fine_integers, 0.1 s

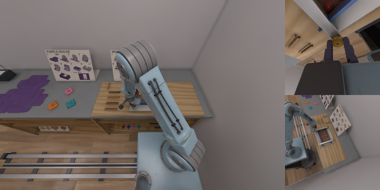R 396 272 92, 0 0 -100, -43 -90 0, 25. Base. Head 0 54. Camera 13 184 741, 59 0 -81, 0 -100 0
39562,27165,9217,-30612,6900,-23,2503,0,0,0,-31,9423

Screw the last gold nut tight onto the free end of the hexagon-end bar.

39970,26763,9217,-27930,14356,96,1543,0,14,1,-34,9423
